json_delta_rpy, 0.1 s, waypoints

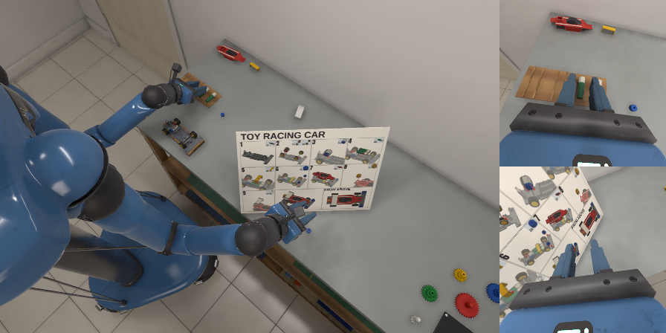R 406 -531 151, 79 -21 -57, -26 -97 1, 31. L 581 72 51, 83 0 -56, -1 -100 -1, 28. Base. Camera 113 -594 1002, 32 29 -90, 64 -76 -2

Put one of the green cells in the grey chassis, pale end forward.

{"right": {"position": {"x": 0.2, "y": 0.0, "z": -0.1}}, "left": {"position": {"x": 9.8, "y": -0.9, "z": -11.6}}, "base": {"forward": -0.2, "left": -0.7, "turn_left": 0.0}}
